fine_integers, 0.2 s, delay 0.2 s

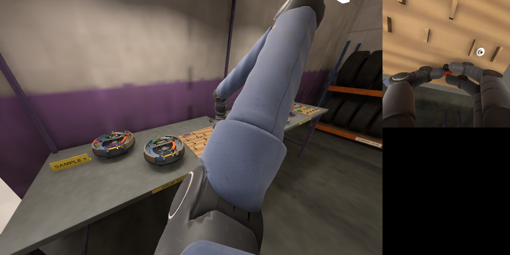R 78 -927 53, -1 -1 -100, -56 -83 1, 5, tips 0 -16 159, 15 14 161, -15 9 159. Base. Head -76 27. Camera 72 -98 576, 22 -86 -46, -97 -24 0
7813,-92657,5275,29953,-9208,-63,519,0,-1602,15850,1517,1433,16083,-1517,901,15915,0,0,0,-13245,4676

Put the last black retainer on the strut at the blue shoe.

16635,-87424,9049,29870,-9791,-67,0,0,-1301,15714,1517,977,15883,-1517,901,15909,6,0,-2,-13239,4677
